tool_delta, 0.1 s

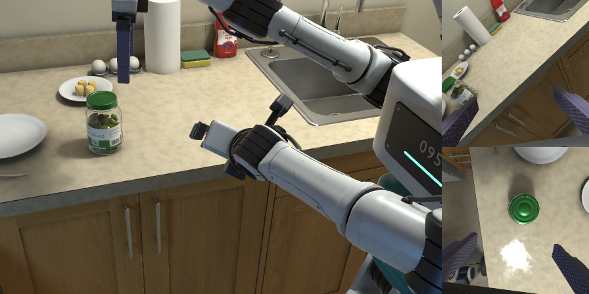R -186 489 1014, -6 100 0, -9 -1 100, 128. L 40 536 766, -13 56 82, 91 39 -12, 128. Camera 722, 3 57 82, 100 -5 0

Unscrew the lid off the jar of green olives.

R523508520500504506500 L486481546520515481500
